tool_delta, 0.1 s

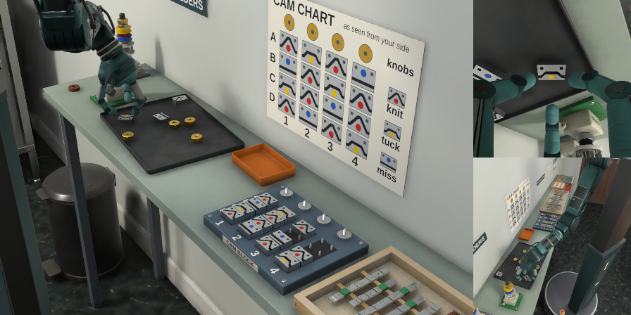R -287 687 1450, 2 97 26, -83 -13 54, 47, tips 0 -32 152, 27 16 153, -27 16 153. Base. Camera 729, -1 50 87, 100 1 0

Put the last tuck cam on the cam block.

R502499513500500499499i500500500m500500500 B500500500
